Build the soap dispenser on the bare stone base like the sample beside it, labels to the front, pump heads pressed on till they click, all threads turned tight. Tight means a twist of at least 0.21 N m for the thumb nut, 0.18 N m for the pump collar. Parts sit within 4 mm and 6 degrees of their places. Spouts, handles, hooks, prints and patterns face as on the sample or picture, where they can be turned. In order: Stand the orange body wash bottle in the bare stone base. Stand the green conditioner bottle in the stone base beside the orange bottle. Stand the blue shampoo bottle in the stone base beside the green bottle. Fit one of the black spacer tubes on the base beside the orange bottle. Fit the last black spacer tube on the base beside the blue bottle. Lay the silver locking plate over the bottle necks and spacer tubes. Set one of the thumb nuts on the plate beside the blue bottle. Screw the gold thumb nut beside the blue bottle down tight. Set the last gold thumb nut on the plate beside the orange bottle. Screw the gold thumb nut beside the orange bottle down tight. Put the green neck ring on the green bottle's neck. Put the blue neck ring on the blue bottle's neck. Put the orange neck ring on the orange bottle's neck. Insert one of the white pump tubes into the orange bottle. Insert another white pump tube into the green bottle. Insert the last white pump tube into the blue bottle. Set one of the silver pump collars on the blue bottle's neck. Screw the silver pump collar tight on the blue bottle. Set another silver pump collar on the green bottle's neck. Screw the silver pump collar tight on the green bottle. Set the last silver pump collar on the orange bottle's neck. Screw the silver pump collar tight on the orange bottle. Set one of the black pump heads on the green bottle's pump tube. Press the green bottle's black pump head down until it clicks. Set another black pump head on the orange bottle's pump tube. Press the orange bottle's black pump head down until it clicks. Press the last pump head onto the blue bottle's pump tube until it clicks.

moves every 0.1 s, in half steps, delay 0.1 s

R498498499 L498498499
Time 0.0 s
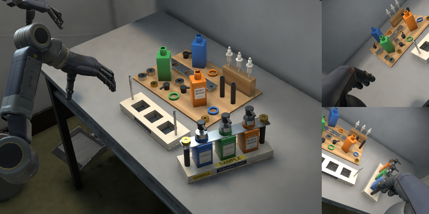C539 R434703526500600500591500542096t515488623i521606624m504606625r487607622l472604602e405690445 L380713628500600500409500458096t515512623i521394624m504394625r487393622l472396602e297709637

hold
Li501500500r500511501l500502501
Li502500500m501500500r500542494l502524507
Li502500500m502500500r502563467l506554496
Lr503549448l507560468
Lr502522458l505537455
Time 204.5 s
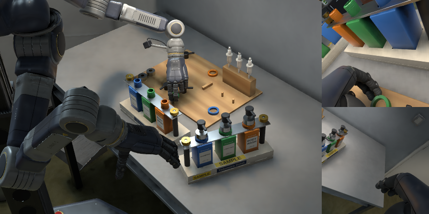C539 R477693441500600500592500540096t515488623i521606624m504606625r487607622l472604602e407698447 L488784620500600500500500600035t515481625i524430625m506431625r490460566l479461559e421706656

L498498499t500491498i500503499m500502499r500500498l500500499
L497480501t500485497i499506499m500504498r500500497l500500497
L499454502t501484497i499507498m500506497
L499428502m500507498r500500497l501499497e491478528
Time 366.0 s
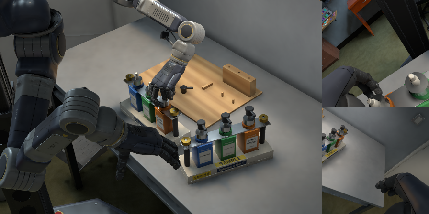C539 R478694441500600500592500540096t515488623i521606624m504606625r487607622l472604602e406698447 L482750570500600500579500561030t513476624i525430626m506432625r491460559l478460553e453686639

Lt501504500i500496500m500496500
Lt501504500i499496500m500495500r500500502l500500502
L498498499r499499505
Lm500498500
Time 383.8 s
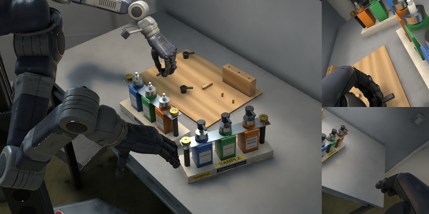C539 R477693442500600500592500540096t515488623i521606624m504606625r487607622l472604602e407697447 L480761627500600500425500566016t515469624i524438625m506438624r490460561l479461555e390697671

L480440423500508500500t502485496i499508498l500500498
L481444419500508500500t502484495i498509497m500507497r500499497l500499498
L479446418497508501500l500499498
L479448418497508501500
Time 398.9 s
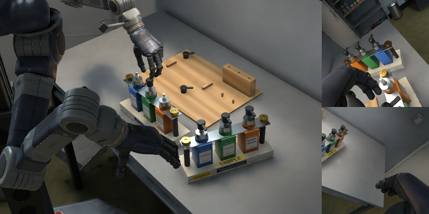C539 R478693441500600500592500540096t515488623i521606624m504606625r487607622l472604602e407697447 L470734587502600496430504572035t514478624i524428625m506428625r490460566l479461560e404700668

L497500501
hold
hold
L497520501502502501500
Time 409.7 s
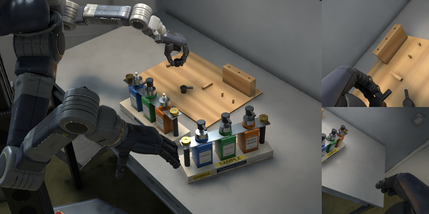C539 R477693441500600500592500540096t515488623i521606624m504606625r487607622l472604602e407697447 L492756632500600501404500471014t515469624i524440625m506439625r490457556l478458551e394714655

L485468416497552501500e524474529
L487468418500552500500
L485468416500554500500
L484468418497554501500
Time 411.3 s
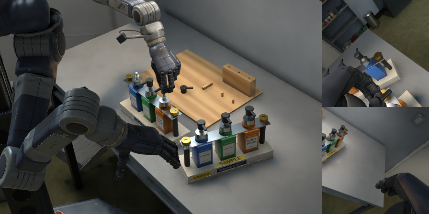C539 R477693441500600500592500540096t515488623i521606624m504606625r487607622l472604602e407697447 L483738570500600500453500588014t515469624i524440625m506439625r490457556l478458551e431695659

hold
L498504503t502481494i499510497m499509496
L495508507t502480493m499510496
L495512507500502500500
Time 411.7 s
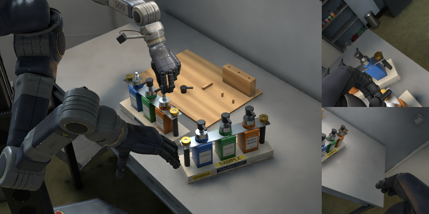C539 R477693441500600500592500540096t515488623i521606624m504606625r487607622l472604602e407697447 L483738570500600500452500588014t515469624i524440625m506440625r490457556l478458551e431695660

L498516503
L497520501i497510497
L496520502
L498518503
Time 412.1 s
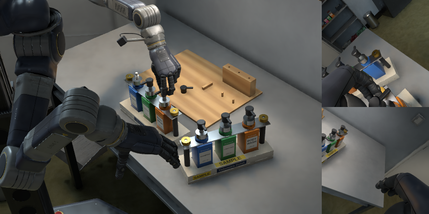C539 R477693441500600500592500540096t515488623i521606624m504606625r487607622l472604602e407697447 L482741570501600499453501588012t516467623i524440625m506440625r490457556l478458551e429697659

hold
Li498512496
hold
Lt501479492i498513495m500511495
L498512503t502472488i497517493m500514493
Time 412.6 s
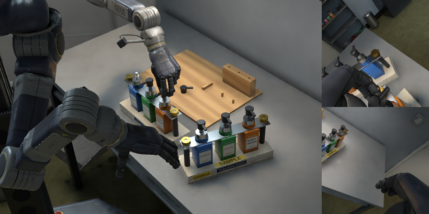C539 R477693441500600500592500540096t515488623i521606624m504606625r487607622l472604602e407698447 L482742570501600499453501588012t516467623i524440625m505440625r490457556l478458551e429697659

L498516503t502471488
L499518504
L499520504t502471487
hold
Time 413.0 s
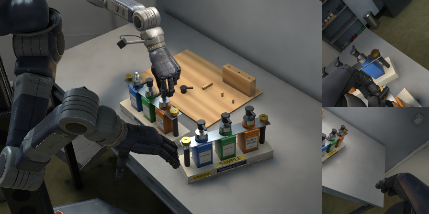C539 R477693441500600500592500540096t515488623i521606624m504606625r487607622l472604602e407697447 L483743570501600499453501588011t516467624i524441625m506441624r490457556l478458551e429697659

L497518505t503470487
hold
hold
hold
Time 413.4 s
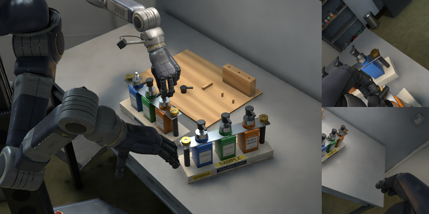C539 R477693441500600500592500540096t515488623i521606624m504606625r487607622l472604602e407697447 L482743570501600499453501588011t516467623i524441625m506442623r490457556l478458551e429697659

L499518504
hold
hold
L497514505
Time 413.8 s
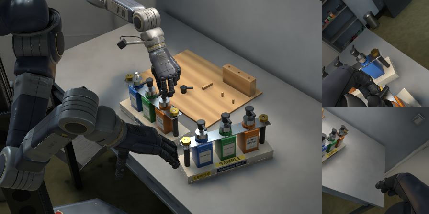C539 R477693441500600500592500540096t515488623i521606624m504606625r487607622l472604602e407697447 L482743570501600499453501588011t517467623i524441625m506442623r490457556l478458551e429697659

L497508505
L498504503e506494502
L498502503t502477491i498512496m499510496
L498502503502498501500t500492498i499504499m500504499
Lt500501500i500499500m500499500
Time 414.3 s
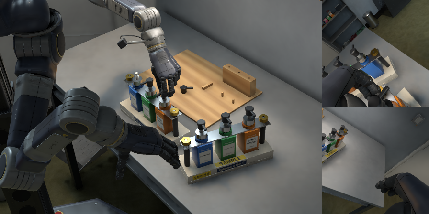C539 R478693441500600500592500540096t515488623i521606624m504606625r487607622l472604602e407698447 L482743570500600500453500588011t517467623i525441625m505442624r490457556l478458551e430697659

Lt500502500i499498500m501498500
L498504503500500500500t500503500i500497500m500497500
L498502503t500504500i500496500m500496500
Lt499509500i500490499m500489500r500502504l501502503
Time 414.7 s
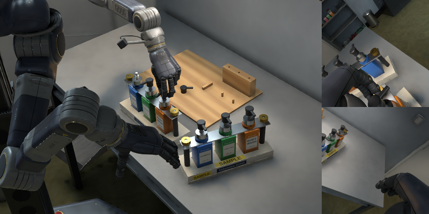C539 R477693441500600500592500540096t515488623i521606624m504606625r487607622l472604602e407698447 L482743571500600500452500588018t516471624i524437625m506439624r490457556l478458551e429697659

Lt499507501i499491500m500491501l501503505
Li499495500r500502507l501502506
Lr500501504
Lr500500503l500500504
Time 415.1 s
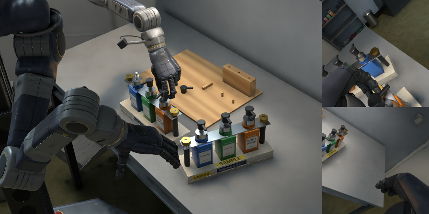C539 R477693441500600500592500540096t515488623i521606624m504606625r487607622l472604602e407698447 L482743571500600500452500588034t515478625i523428625m506429625r490459562l479461556e429697659

L499498502r500500502l500500502
L499490502l500500502
L497480501r500500502
L497468501
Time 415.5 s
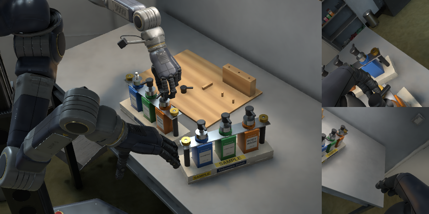C539 R477693441500600500592500540096t515488623i521606624m504606625r487607622l472604602e407698447 L483742571500600500452500588034t515478625i523428625m506429625r490459564l478461559e430696660

L496462502r500501501
L496460502
L499464502
L497478501
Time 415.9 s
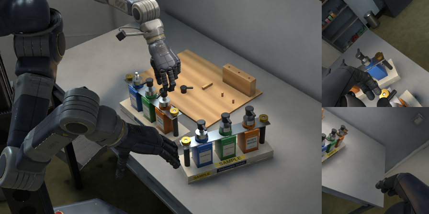C539 R477693441500600500592500540096t515488623i521606624m504606625r487607622l472604602e407698447 L482735571500600500452500588034t515478625i523428625m506429625r490460566l478461560e431694660

hold
L499498502
hold
L498496503
L498482503498500499500
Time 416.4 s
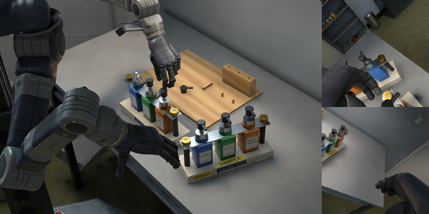C539 R477693441500600500592500540096t515488623i521606624m504606625r487607622l472604602e407698447 L482732571500600500452500588034t515478625i523428625m506429625r490460566l478461560e432692660

L496468502494500498500
L495474504485500497500e479504512
L495488507476498496500e453522516
L497502508470496494500e434540510
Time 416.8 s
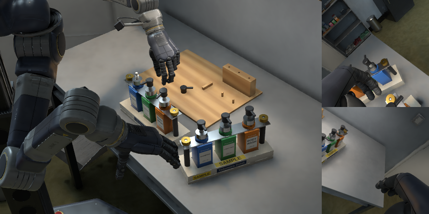C539 R477693441500600500592500540096t515488623i521606624m504606625r487607622l472604602e407697447 L482727571502600492452508588034t515478625i523428625m506429625r490460566l478461560e427694663

L497514508471496492500
L497524505482496495500
L496528502491498499500
L499518502
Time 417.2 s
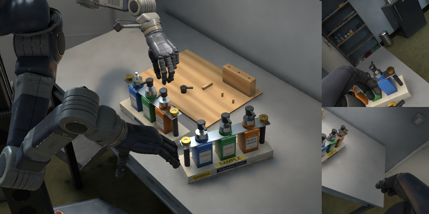C539 R477693442500600500592500540096t515488623i521606624m504606625r487607622l472604602e407697447 L482730571506597475450524583034t515478625i523428625m506429625r490460566l478461560e416702662

L499506502
hold
hold
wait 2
Lt500494499i500504500m500504500
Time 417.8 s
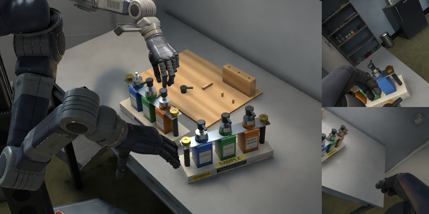C539 R477693441500600500592500540096t515488623i521606624m504606625r487607622l472604602e407697447 L482732571506597475450525583034t515478625i523428625m506429625r490460566l478461560e415702662

L499500502500498500500
Lt499495500i500504500m500504500
L497498501498502499500t499497500i500504500m500504500
Lt500497500i500504500m500504500
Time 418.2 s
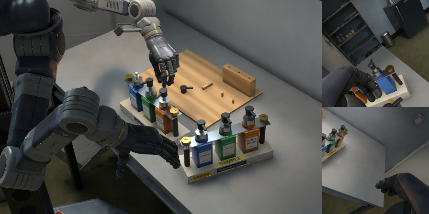C539 R477693441500600500592500540096t515488623i521606624m504606625r487607622l472604602e407697447 L482732571506596474450525583023t515472624i523434625m506434625r490460566l478461560e415702662

L496500502500500500500t500496500i500504500m500504500
Lt500496500i500504500m500504500
L497498501t500497500i500504500m500504500
Lt500496500i500505500m500504500
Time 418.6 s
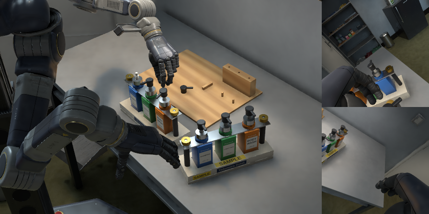C539 R477693441500600500592500540096t515488623i521606624m504606625r487607622l472604602e407697447 L482732571506597475450525583015t515468624i523438625m506439625r490460566l478461560e415702662

Lt500496500i500505500m500504500
Lt500496500i500505500m500504500
Lt500496500i500505500m500504500
Lt500496500i500505500m500504500
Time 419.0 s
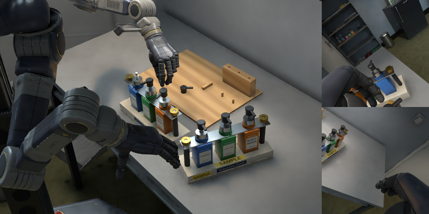C539 R477693441500600500592500540096t515488623i521606624m504606625r487607622l472604602e407697447 L482732571506597475450525583005t515464624i524444625m506444625r490460566l478461560e415702662

Lt500496500i500505500m500504500
Lt500496500m500504500
Li500501500m500501500
L499502502t501490497i499506498m500504498l500500499
